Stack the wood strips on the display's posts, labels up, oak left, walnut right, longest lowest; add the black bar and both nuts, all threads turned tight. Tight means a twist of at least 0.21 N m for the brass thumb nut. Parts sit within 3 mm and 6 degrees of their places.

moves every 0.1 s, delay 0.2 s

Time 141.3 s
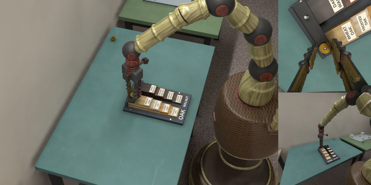C549 R486850552501600500585499447037e572719554

R501498501501438500500
R501499501500439500500
R501499500500439500500
R501498501500438500500
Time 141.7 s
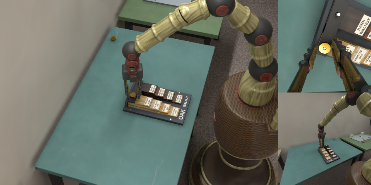C549 R486850552501600500595499531037e572719553

R501498501500440501463
R502498501500450501500
R502499501500463500500
R501498501500480500500
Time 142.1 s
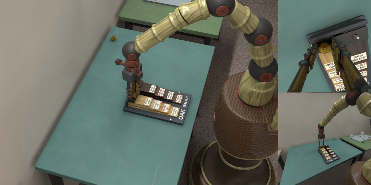C549 R486850552500600500542500591037e573719553

R501499501500493500500
hold
hold
hold
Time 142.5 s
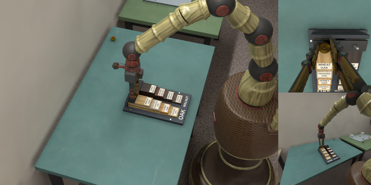C549 R486850552500600500525500597029e573719553

hold
hold
R501498501500513500500
R501498501499527500500
R501498501499543500500
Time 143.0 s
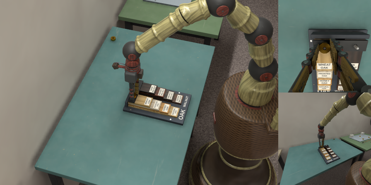C549 R486850552500600500531500595028e573719553

R501498501499554500500
R501498501500560500500
R501498501500562500500
R501498501500562500500
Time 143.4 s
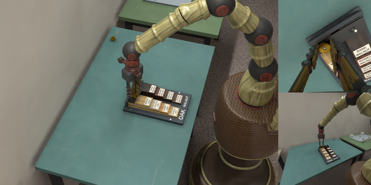C549 R486850552501600500586500552028e573719553

R501498501499562500500
R501499501499562500500
R501499501500561500500
R501499501500561500500
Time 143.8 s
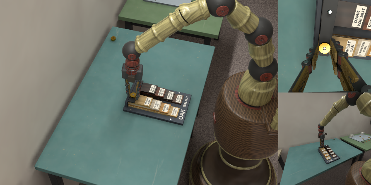C549 R486850552500600500594499466028e573719553

R501499501500562500500
R501499501500562500500
R501499501500562500500
R501499501500562500500
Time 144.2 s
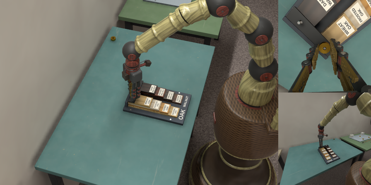C549 R486850552501600500534500406028e572720553

R501499501500561500500
R501499502500561501500
R501499502500562501500
R501499501500562500500
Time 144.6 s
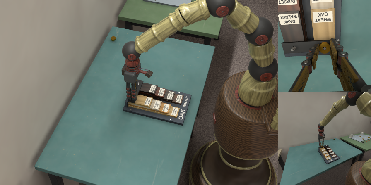C549 R486850552501600500449500414028e573720553

R501499501499562500500
R501499501500562500500
R501499501500561500500
R501499501500561500500
